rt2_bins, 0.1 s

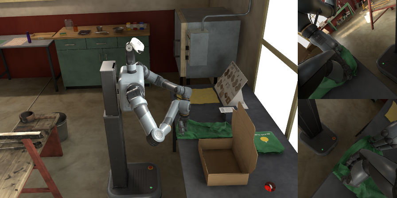R 389 -160 28, 2 -52 -85, -3 85 -52, 27, tips 17 25 124, 25 68 125, 6 68 124, -14 68 121. L 411 11 28, 0 0 -100, 22 98 0, 0, tips 16 -36 125, 24 -51 125, 6 -50 126, -13 -47 121. Base. Camera 169 -1769 1210, 0 88 -48, 100 -2 -4

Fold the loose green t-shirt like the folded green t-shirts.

0 128 130 128 141 128 128 184 128 128 128 128 128 128 128 128 128 128 128 128 128 128 128 128 128 128 255 128 128 128 128 128 128 128 128 128 128 128 128 128 128 128
